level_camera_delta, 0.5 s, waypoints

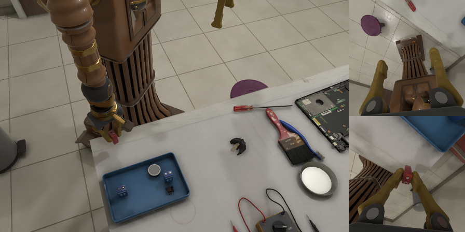R -183 704 445, 0 100 0, -76 0 -64, 16. L 149 469 723, 0 100 0, -42 0 -91, 100. Camera 792, 1 81 59, 100 -1 0

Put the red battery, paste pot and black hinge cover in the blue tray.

R579501398499527500494 L500500500500500500500
